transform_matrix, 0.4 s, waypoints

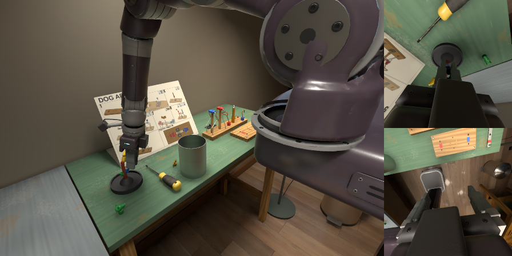R 331 -323 350, 0 0 -100, 0 -100 0, 94. L 523 256 90, 16 14 -98, -68 73 -1, 13. Base. Camera -14 450 466, 68 -59 -43, -67 -74 -4
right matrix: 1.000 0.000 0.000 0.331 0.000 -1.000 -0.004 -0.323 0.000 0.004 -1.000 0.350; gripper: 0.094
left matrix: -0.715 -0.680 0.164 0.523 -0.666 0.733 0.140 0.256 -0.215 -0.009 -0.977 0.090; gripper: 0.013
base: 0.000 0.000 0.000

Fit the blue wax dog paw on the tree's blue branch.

right matrix: 1.000 0.000 0.000 0.331 0.000 -1.000 -0.003 -0.323 0.000 0.003 -1.000 0.350
left matrix: -0.715 -0.680 0.163 0.525 -0.666 0.733 0.139 0.258 -0.214 -0.009 -0.977 0.085; gripper: 0.000
